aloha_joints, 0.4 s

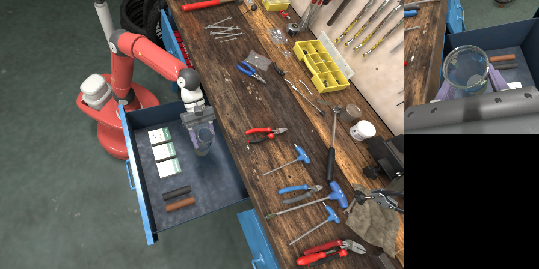R joints -32 9 -48 79 -18 51 -148, 605 -177 267, 58 -49 -65, -64 -77 0, 57. Torso joints 129. Camera 652 -478 930, -9 44 -90, 90 43 12
[-0.550, 0.149, -0.835, 1.375, -0.313, 0.890, -2.580, 0.52, 0.129]

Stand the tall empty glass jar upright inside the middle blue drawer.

[-0.587, 0.227, -0.888, 1.600, -0.471, 0.718, -2.250, 0.43, 0.129]
